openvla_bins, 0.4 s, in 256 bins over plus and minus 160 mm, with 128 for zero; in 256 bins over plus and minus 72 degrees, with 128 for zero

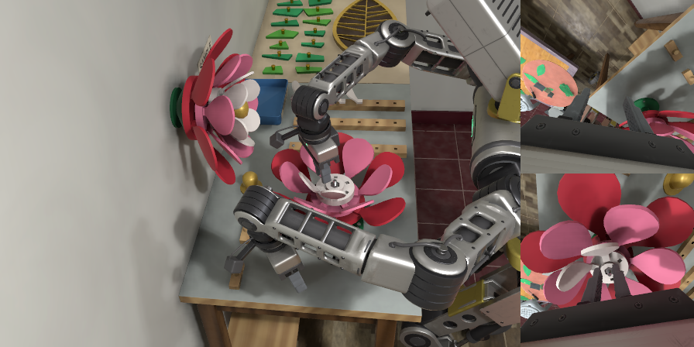R 142 0 1271, 20 68 70, -36 -62 70, 20. L 61 187 1065, 32 62 71, -36 -62 70, 60. Base. Camera 1086, -10 -72 -69

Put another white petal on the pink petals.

137 77 134 129 135 134 46 128 128 128 128 128 128 139 128 128 128
